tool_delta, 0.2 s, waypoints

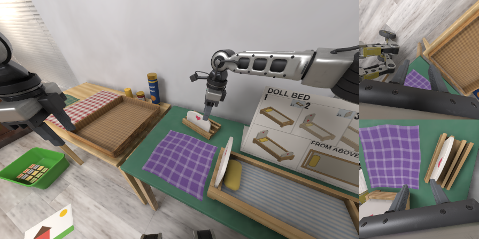R 112 314 400, -13 99 -3, 22 5 97, 50. L -312 241 218, 0 100 0, -14 0 99, 45. Base. Camera 483, 0 66 75, 100 0 0

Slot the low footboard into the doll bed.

R508521511496497518500 L500500500 B500500500
